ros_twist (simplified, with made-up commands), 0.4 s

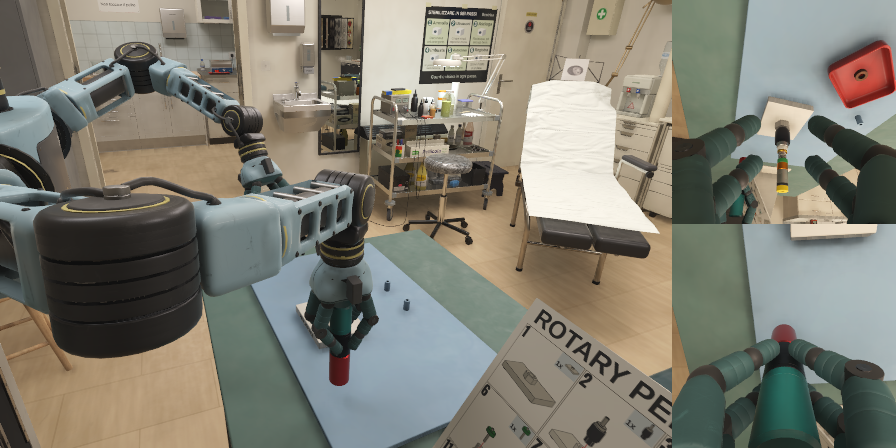R 459 -307 995, 0 0 -100, 100 -8 0, 6, tips 19 -11 131, 19 11 131, -19 13 131, -19 -12 131. L 484 46 1040, 13 -48 -87, 97 26 1, 36, tips 19 26 131, 19 -26 131, -19 -26 131, -19 26 131. Base. Camera 221 -753 1407, 41 81 -41, 89 -45 2

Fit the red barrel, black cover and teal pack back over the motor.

right_twist: {linear: {x: 0.000, y: 0.001, z: 0.000}, angular: {x: 0.00, y: 0.00, z: 0.00}}
right_gripper: {position: 0.000}
right_thumb: {thumb_x: 0.000, thumb_y: 0.000, thumb_z: 0.000}
right_index: {index_x: 0.000, index_y: 0.000, index_z: 0.000}
right_middle: {middle_x: 0.000, middle_y: 0.000, middle_z: 0.000}
right_ring: {ring_x: 0.000, ring_y: 0.000, ring_z: 0.000}
left_twist: {linear: {x: -0.023, y: 0.088, z: -0.008}, angular: {x: -0.01, y: -0.01, z: 0.00}}
left_gripper: {position: 0.036}
left_thumb: {thumb_x: 0.000, thumb_y: 0.000, thumb_z: 0.000}
left_index: {index_x: 0.000, index_y: 0.000, index_z: 0.000}
left_middle: {middle_x: 0.000, middle_y: 0.000, middle_z: 0.000}
left_ring: {ring_x: 0.000, ring_y: 0.000, ring_z: 0.000}
cmd_vel: {linear: {x: 0.000, y: 0.000}, angular: {z: 0.000}}
